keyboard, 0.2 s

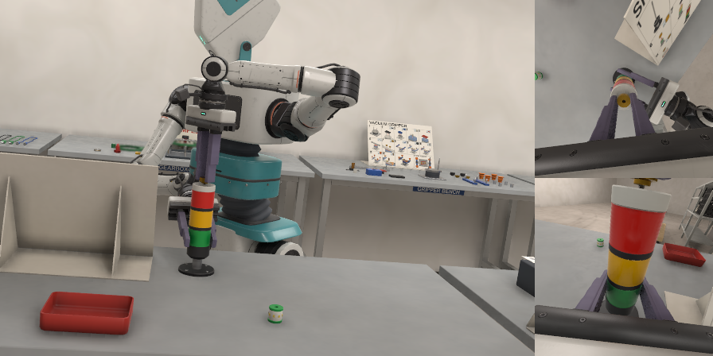R -118 430 1580, 25 34 -91, -96 0 -27, 54. L -122 274 1601, 0 100 0, -71 0 70, 25. Base. Camera 514, 2 16 99, 99 -11 0

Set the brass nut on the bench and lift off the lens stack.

R> x10 L> q25 x24
